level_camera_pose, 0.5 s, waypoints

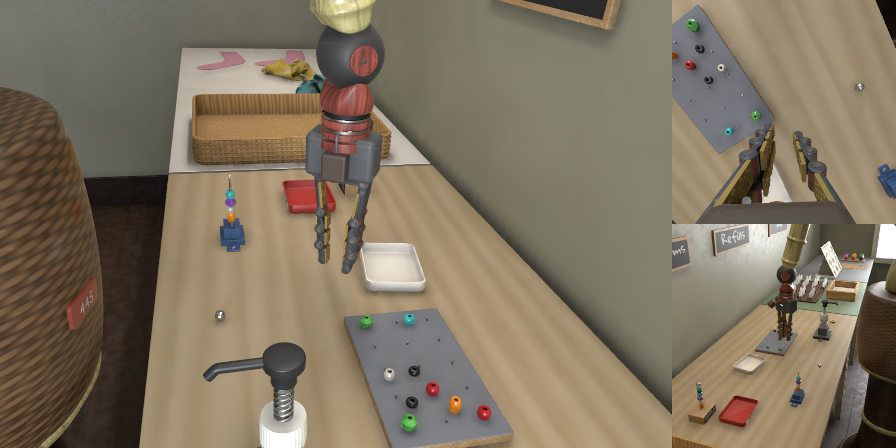R 23 410 694, 0 100 1, -95 0 30, 25. Camera 531, 2 47 88, 100 -5 0
R506603423500600501405500530025

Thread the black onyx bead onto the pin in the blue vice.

R532616391500600500433500575025
